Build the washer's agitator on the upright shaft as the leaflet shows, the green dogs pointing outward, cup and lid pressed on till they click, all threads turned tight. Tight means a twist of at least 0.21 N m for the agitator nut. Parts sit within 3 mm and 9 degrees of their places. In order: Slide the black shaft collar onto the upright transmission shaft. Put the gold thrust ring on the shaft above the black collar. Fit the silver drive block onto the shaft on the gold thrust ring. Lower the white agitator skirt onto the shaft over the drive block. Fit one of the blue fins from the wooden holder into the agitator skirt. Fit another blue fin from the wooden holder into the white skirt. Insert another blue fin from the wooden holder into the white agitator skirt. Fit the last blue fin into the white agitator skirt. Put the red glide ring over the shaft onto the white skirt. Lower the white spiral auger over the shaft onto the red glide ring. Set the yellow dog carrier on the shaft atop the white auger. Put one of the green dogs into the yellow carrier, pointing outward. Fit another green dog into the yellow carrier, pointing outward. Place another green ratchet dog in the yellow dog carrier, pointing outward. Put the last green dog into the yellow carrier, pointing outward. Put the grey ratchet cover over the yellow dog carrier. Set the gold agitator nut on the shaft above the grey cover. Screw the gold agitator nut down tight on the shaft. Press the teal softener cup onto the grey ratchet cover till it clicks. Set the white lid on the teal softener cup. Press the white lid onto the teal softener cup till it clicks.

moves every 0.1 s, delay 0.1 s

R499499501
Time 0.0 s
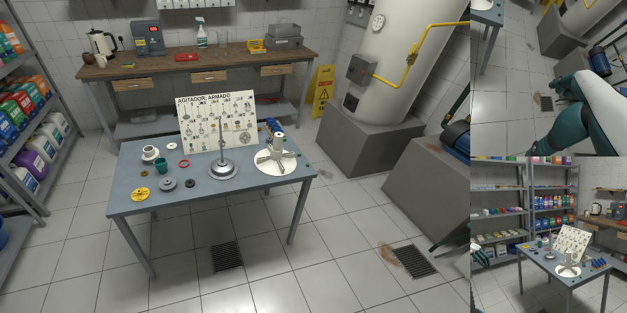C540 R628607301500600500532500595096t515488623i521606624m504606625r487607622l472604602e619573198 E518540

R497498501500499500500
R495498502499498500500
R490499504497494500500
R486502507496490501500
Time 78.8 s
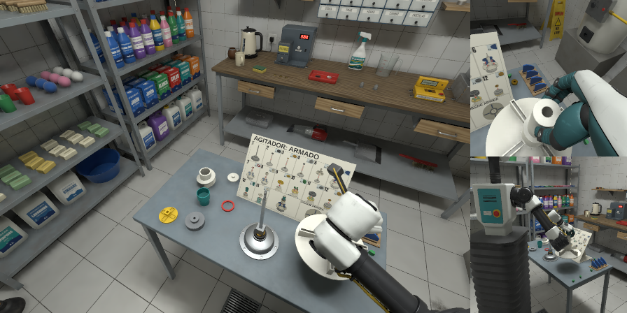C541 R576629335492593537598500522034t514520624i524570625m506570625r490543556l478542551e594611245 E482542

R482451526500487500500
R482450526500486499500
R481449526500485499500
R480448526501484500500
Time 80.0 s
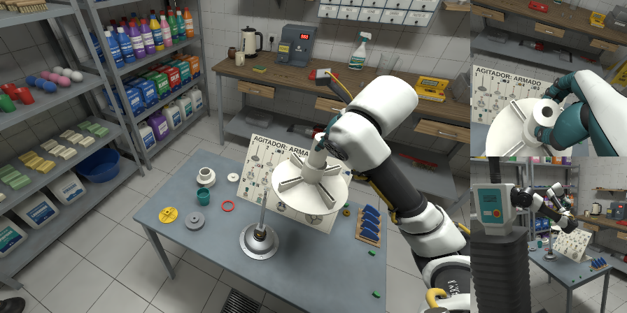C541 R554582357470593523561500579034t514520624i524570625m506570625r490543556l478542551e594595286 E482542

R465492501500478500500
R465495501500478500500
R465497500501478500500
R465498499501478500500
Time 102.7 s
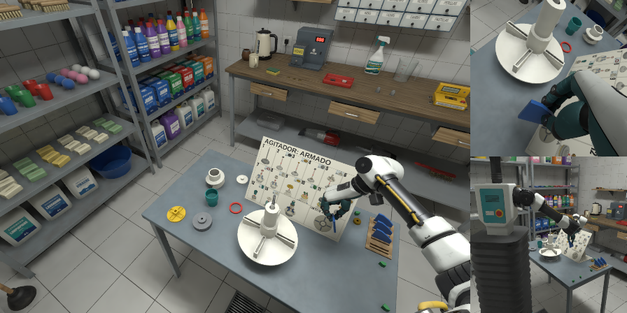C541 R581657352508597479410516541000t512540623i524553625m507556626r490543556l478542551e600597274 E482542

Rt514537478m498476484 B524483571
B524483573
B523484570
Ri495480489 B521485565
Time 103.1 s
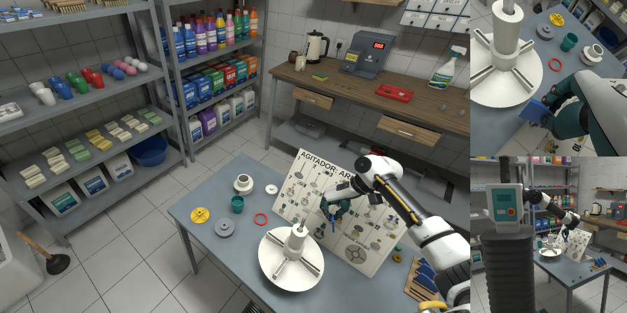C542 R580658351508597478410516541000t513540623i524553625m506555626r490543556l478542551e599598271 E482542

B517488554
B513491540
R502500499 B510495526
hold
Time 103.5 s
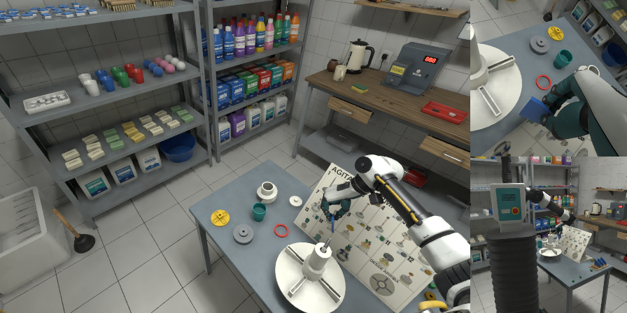C541 R583656353509597479410517541000t513540623i523554625m506555625r490543556l478542551e603598279 E482542

hold
hold
hold
hold
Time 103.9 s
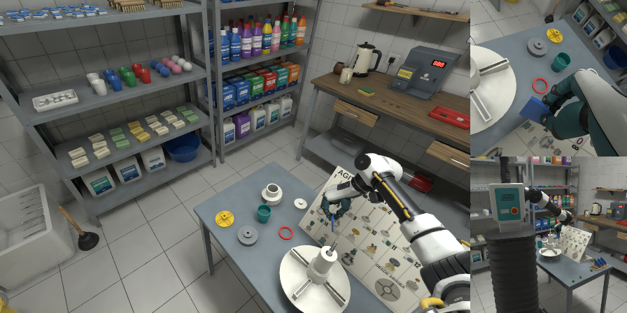C541 R585657355508597478410516540000t514540623i523554625m506554625r490543556l478542551e601600283 E482542

R506503505
hold
R503503507
R503503507501501499500
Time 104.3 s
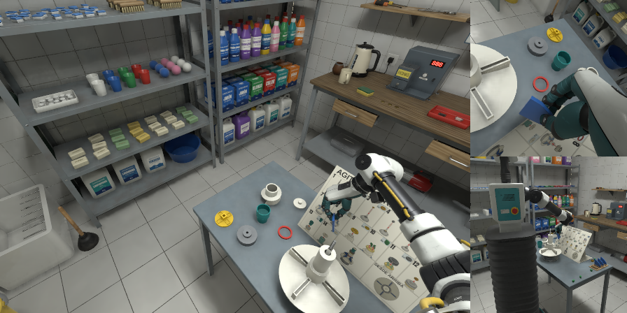C541 R585657356508597478410516540000t514540623i523554625m506554625r490543556l478542551e600600285 E482542

Rt513538477i495478488
hold
R502503504500499500500
R495503500501492504500
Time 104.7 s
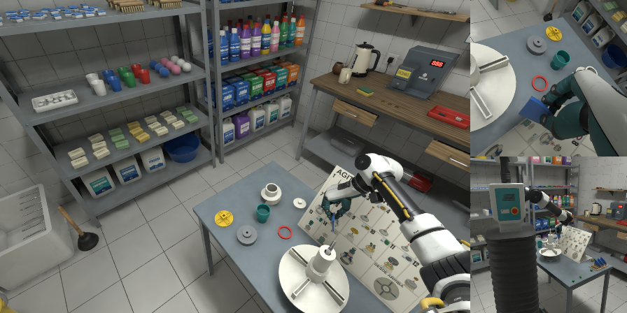C541 R585657356508597479410517541000t514540623i524554625m506554625r490543556l478542551e600600284 E482542

R486503495503483508500
R479502491505476511500
R476502488506473513500
R475502487507472515500
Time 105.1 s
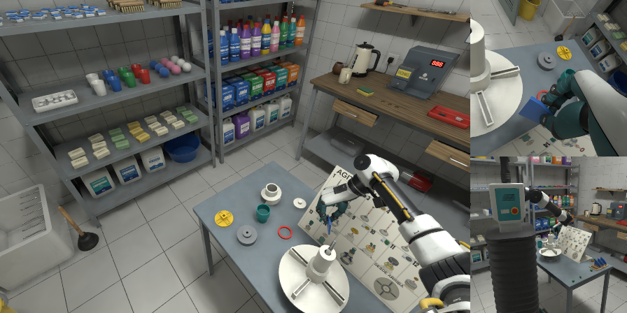C541 R580658353504599483403508524000t514540623i525554625m506554625r490543556l478542551e600601284 E482542

R475502486507472515500
R476503485507473516500
R476503484507473517500
R477505483507474518500t514538478i494477488
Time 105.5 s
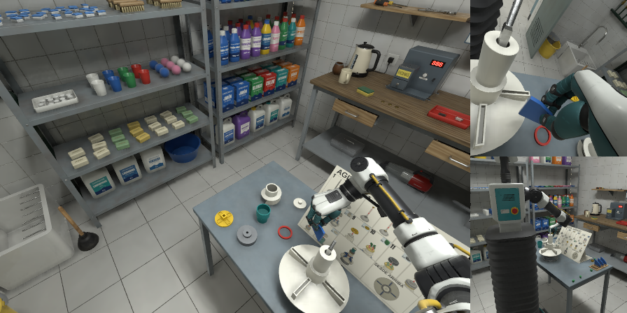C541 R567657346486599492403485483000t514540623i525554625m506554625r490543556l478542551e598603283 E482542

R478507482507475519500
R482512482506478518500
R485517483505481517500
R492522488504487512500t511538477m499481487
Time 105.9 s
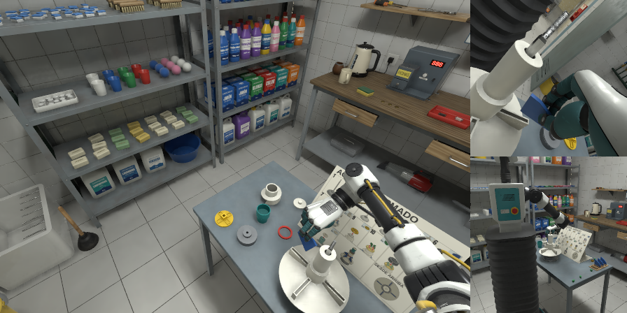C541 R559659339468594494417469454000t516539624i523555625m506552624r490543556l478542551e595606283 E482542

R497525495503494507500t505538477i496476487m499486490
R501519501t493533480i496473485m500499500
R502511504t490529484i496472485m500501503
hold
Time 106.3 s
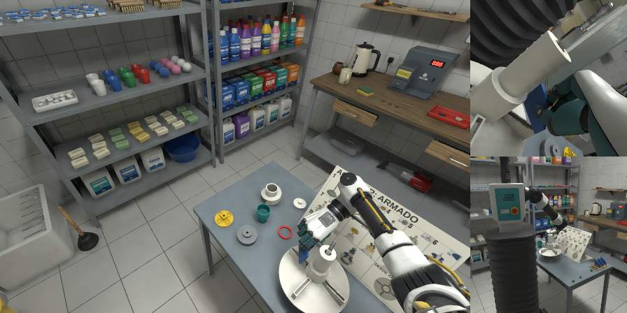C541 R556666334457590494427461444000t530546621i522556626m505537615r490543556l478542551e590610283 E482542

Rt489529484i496472485m500497499
hold
Rt487530483m500499499
R502504504
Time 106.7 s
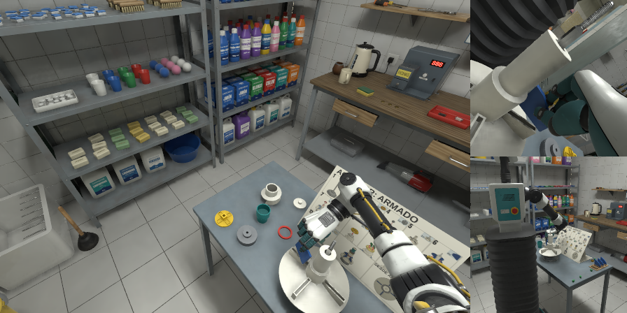C541 R556666334457590494427462444000t526545622i523558626m505535615r490543556l478542551e590610283 E482542

R503505505t492529484m500501501
R504506506t501527485m500500501
R505506507
hold
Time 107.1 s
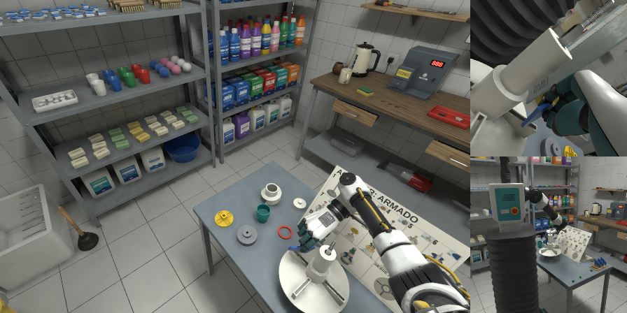C541 R556667335457590494427462444000t514548621i525557626m505535615r490543556l478542551e590610283 E482542

R503504505
Rt505525486i492470485
hold
hold
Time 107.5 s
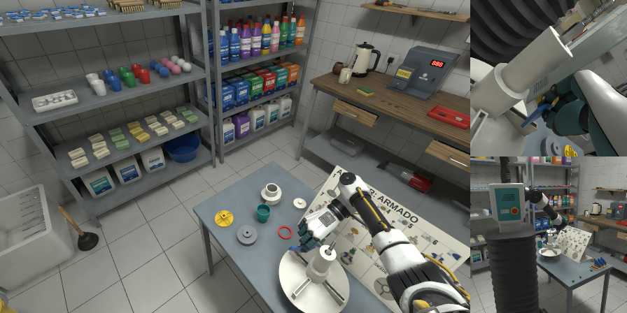C541 R556667335457590494427462444000t514548621i526557626m505535615r490543556l478542551e589610284 E482542

R503499504497505501500t507533479i492475488m500499500
R504494503493511501500
R505494503490517501500
R504498502489519502500
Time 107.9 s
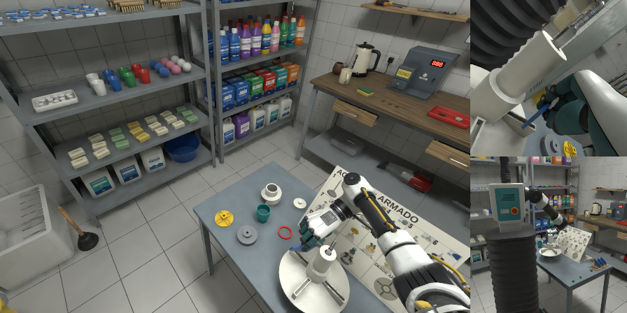C541 R557665335456590492423458452000t514550621i527556627m505535616r490543556l478542551e591609283 E482542

R504503503488521502500
R504504503488521502500
R504505503488521502500
R505505502488521502500
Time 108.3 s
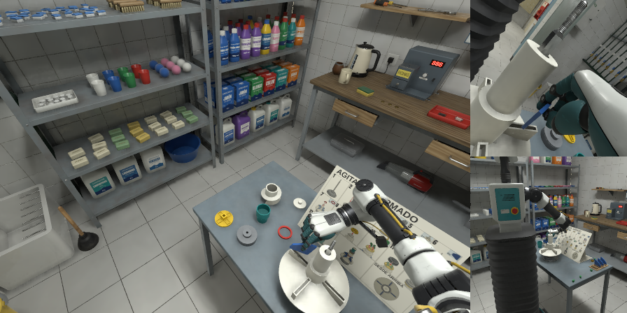C541 R557664334452587491415451481000t514550621i527556626m505535616r490543556l478542551e597607279 E482542

R505505502488521502500
R505504502489520502500
R504504502489520502500
R504504502489520502500
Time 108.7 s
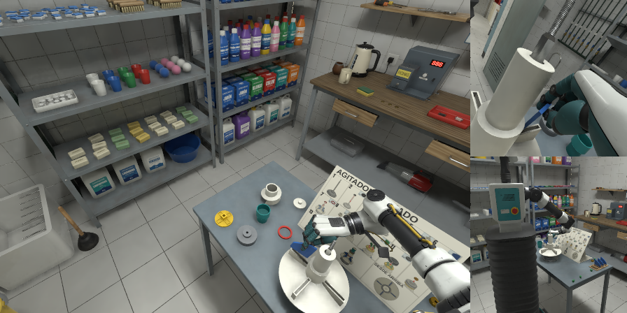C541 R558664334447584491415448512000t514550621i527556626m505535616r490543556l478542551e602604273 E482542

R505507502491517502500
R506511503494512501500
R505511503497506501500
hold
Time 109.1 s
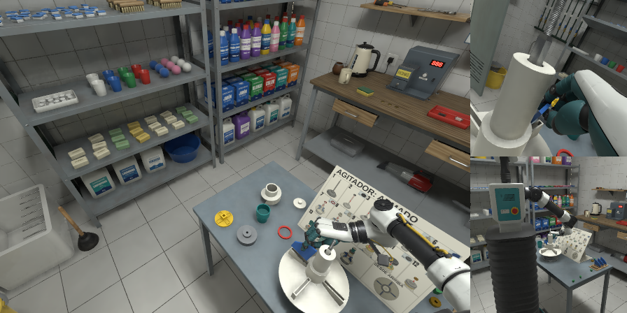C541 R559666333444582493421449534000t514550621i527556626m505535616r490543556l478542551e607601268 E482542

hold
hold
R502504504499503499500
R502506504498506498500
R502507504497508498500
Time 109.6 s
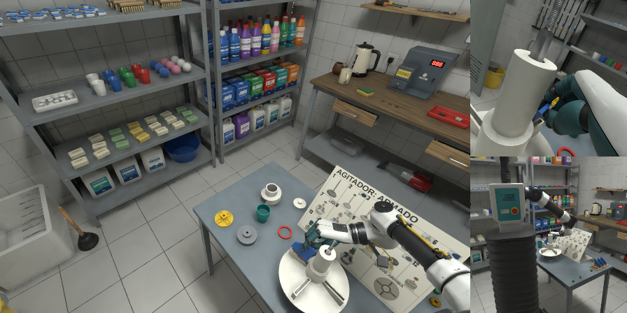C541 R559667333443582493422449536000t514550621i527556626m505535616r490543556l478542551e606602267 E482542

R501507503497508498500
R501507504498508498500
R501507504498507498500
R502506504499505499500
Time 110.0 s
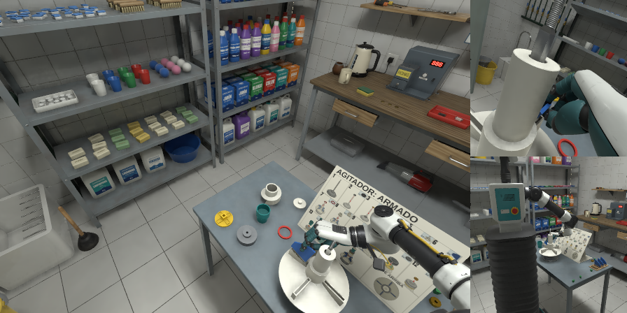C541 R559668334445583496425453546000t514550621i527556626m505536616r490543556l478542551e608600265 E482542

hold
hold
hold
R502504504500501501500
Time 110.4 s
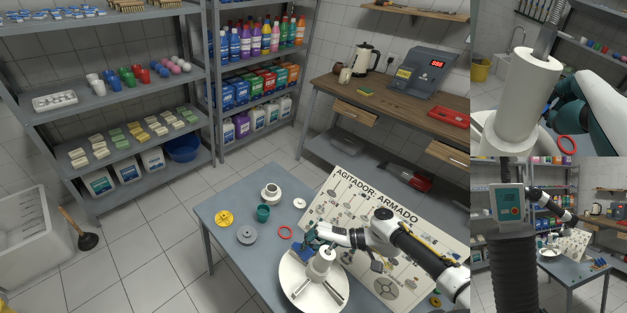C541 R559669334445584497427454550000t514551621i527556626m505536616r490543556l478542551e609599264 E482542

R502505504500502501500
R503505504
R503504504t507531480i491474488m499497499
R504504505
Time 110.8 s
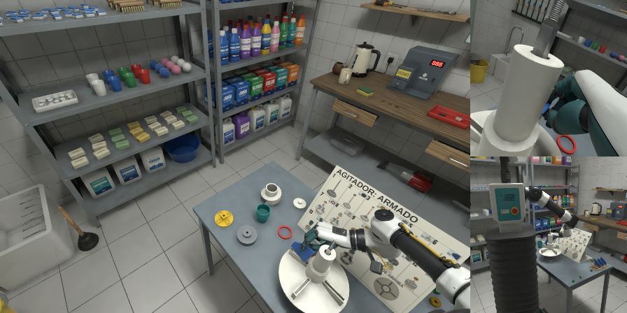C541 R559670334445583498428453551000t514551621i527556626m505536616r490543556l478542551e609600263 E482542

Rt506530481
R502503503502500497500t505522488i492478491m500502501l500500501
R499502501505500494500t504520490i493480492m500503502r500499501
R498502500507500491500t503517492i493482493m501504503r500499502l501499502
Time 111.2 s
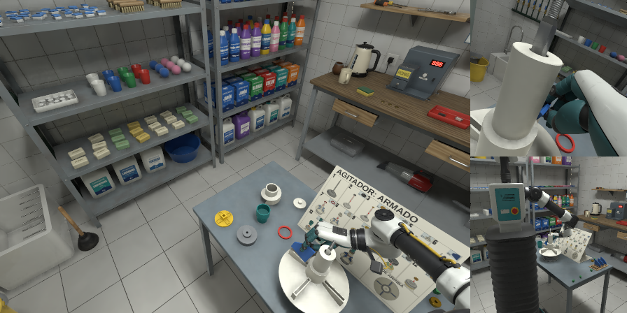C541 R559670334446584499427454550000t515550621i529555627m504537617r490543556l478542551e609600263 E482542

R497502500507500491500t502512495i492486495m501506505r500499502
R498503500507500491500
R497503500507500491500t502514494i492484494m501505503r500500502l500500502
R497504500507500491500t507534477i490470486m499493495r500500501l500500501
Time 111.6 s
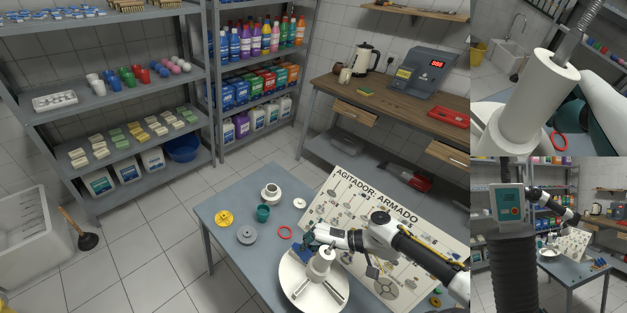C541 R558670333457590507422459546000t514549622i526558628m505537618r490542558l479541553e613595261 E482542

R497504499506500492500r500500499l500501499
R498505500504500495500r500501498
Rt503511495i494484494m501507504
Rt503508497i494486495m501508505r500500501l501499501
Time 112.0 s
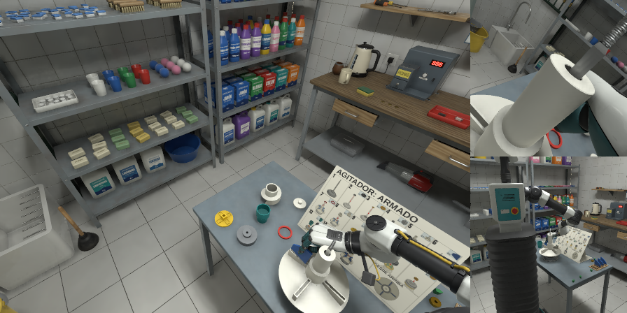C541 R558670333465593513418463544000t514551621i528556627m505536617r490543558l478542552e615591259 E482542

hold
R500504502501501499500t503513494i493484494m501504503r500499502l501499502
hold
hold
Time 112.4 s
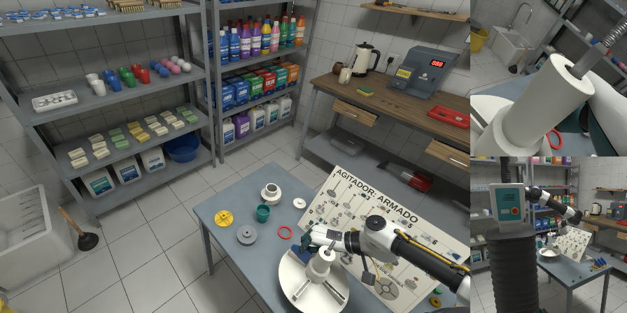C541 R557670332465593513418463543000t514550622i527557627m505538618r490542559l479540554e615591259 E482542

Rt507534477i490471486m499493496
R500505503500500500500r500500498l500501499
R501505503498499502500
R502505504496498504500t502508497i494486495m501508505
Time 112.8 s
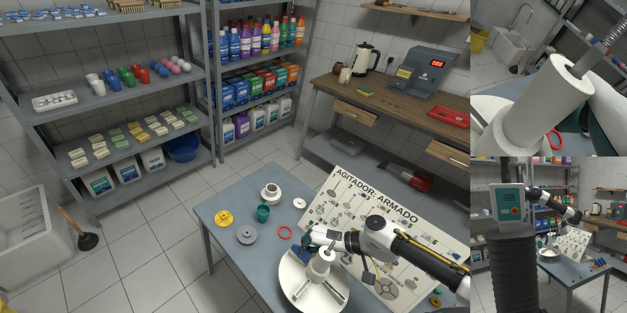C541 R557670332464593512418463543000t514551622i527557627m505536617r490542559l479541554e615591259 E482542

R502506504495498505500t502506497r500500501
R502505505496498505500l500499501
Rt503511495i495484494m501505503r500500502
Rt504519491i494480492m500502501
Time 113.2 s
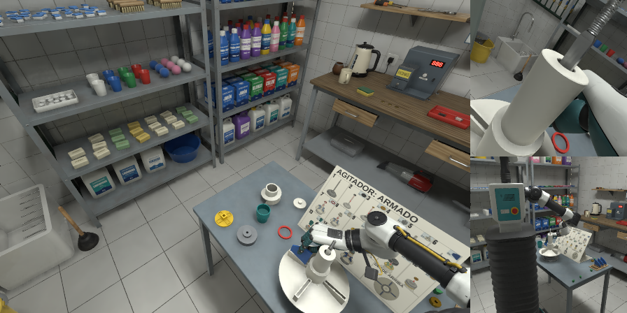C541 R557670332458591505419460542000t514550622i526558627m505538618r490542559l478541554e612595260 E482542

Rt507534477i490471486m499493495r500500499l500500499
Rt503518490i492481492m500502501
Rt504518490m500502501
Rt505519490i492480492m500501501
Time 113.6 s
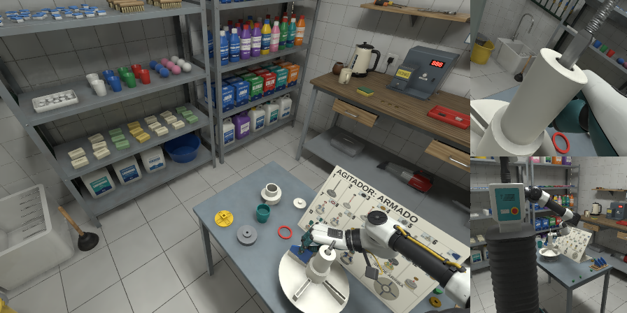C541 R557670333458590505419460542000t513552621i526557627m505537617r490542559l478540553e612596261 E482542

R502503503500502500500t507527484i493474489m499497499l501501500
R503502502500504500500t508532478i494467485m499493496r499501499l500501499
R504502501500506500500i496464484m499495497r499501498
R504503501500506500500i492468485m499494496l500501498
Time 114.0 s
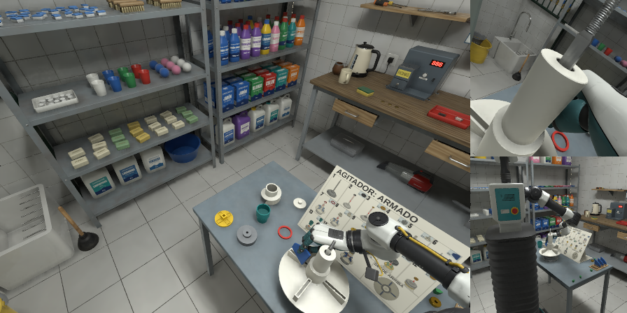C541 R558670332458590506420460545000t514551621i526559628m505536617r490542558l478541552e613595260 E482542

R503504502500505500500
R502504503500504500500t503506498i495486495m501508505r500500501l501500501
R501504504
R501505504t502505498i495487496m501508505r500499503l501499503
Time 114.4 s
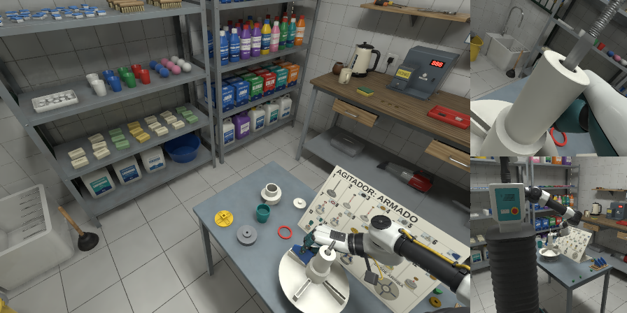C541 R559670332459591509423460550000t514551622i527557627m505538618r490543557l478542552e615592259 E482542

R500505504499500500500
R500506503t502508496i494484494m501505503r500499502l500499502
R499506503499499499500
R499507502499499499500t503509496
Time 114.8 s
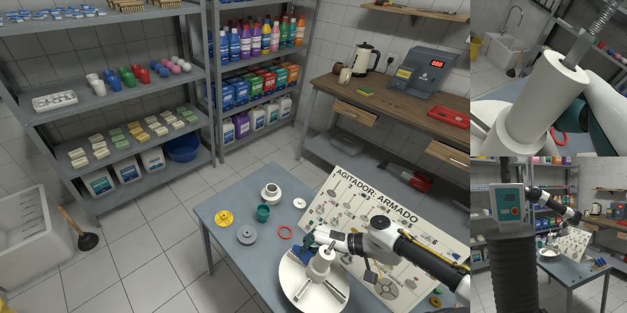C541 R559670332458591508423460551000t514551622i527558628m505538619r490541560l478540555e614592259 E482542

R499506502498499499500t503515492i493480492m500502501
Rt506533478i490470486m499492495r500501498l501501498
R500506503
Rt505522487i492476490m500499499r500501497
